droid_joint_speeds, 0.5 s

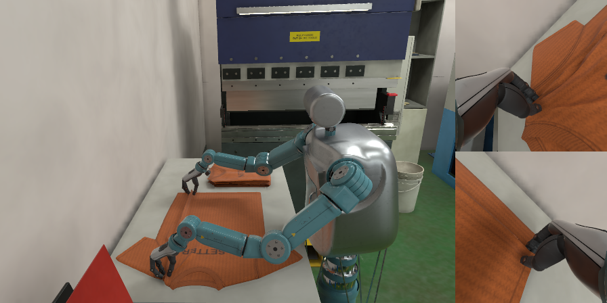R joints 54 23 -8 57 26 -64 -5, 675 -384 16, 1 1 -100, 100 -2 1, 8, tips 15 30 124, 21 51 126, 4 54 125. L joints 56 13 -23 62 18 -66 13, 687 228 16, 0 0 -100, -100 2 0, 7, tips 15 -31 125, 21 -52 126, 4 -54 126. Torso joints 263. Base. Camera 418 1170 811, 3 -94 -34, -100 -3 -3

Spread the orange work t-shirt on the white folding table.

[0.00, 0.00, 0.00, 0.00, 0.00, 0.00, 0.00, 1.00, 0.001, 0.008, 0.000, -0.001, -0.007, -0.002, 0.000, -0.009, 0.000, 0.00, 0.00, 0.00, 0.00, 0.00, 0.00, 0.00, 1.00, 0.003, -0.040, -0.013, -0.004, 0.025, -0.011, 0.000, 0.017, -0.007, 0.000, 0.000, 0.000, 0.000]
